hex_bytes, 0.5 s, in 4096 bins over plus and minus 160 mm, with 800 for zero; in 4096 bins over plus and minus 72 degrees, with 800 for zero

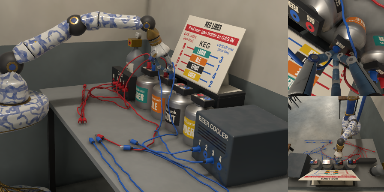R 147 474 1728, 46 88 9, -48 17 86, 2, tips 0 -13 147, -2 -2 143, -11 6 148. Base. Camera 1478, 2 33 94, 100 -6 0

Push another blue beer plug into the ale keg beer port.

7CA7F97F1800800800FFF8008008008008008008008008007FC800800
